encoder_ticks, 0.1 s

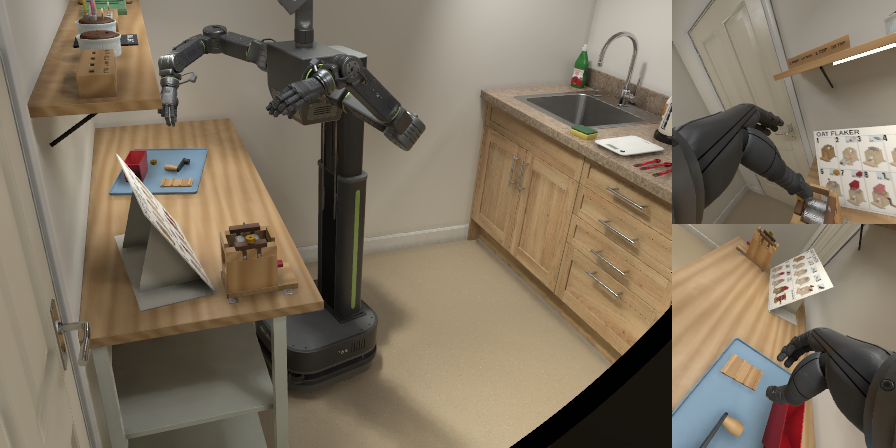R joints 111 76 -116 119 105 -47 -22, 446 -246 217, 0 1 -100, 53 85 0, 35, tips 12 15 105, 20 63 105, 5 63 105, -8 33 56, -18 33 50. L joints 133 114 -89 118 84 -66 37, 390 497 452, 57 -25 -79, -79 -45 -42, 81, tips 13 10 103, 18 -89 104, 3 -90 105, -11 -90 102, -24 -88 86. Torso joints 808. Base. Camera 1049 1823 924, -47 -75 -47, -85 52 2
3310,2912,727,3399,3242,1509,1794,35,12,15,105,20,63,105,5,63,105,-8,33,56,-18,33,50,3557,3346,1036,3391,3004,1298,2469,81,13,10,103,18,-89,104,3,-90,105,-11,-90,102,-24,-88,86,808,0,0,2048

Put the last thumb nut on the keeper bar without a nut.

3311,2906,727,3401,3237,1510,1804,36,12,15,105,20,63,105,5,63,105,-8,33,56,-17,33,50,3557,3347,1033,3383,3007,1301,2461,81,13,10,103,18,-89,104,3,-90,105,-11,-90,102,-24,-88,86,808,-5,-29,2027
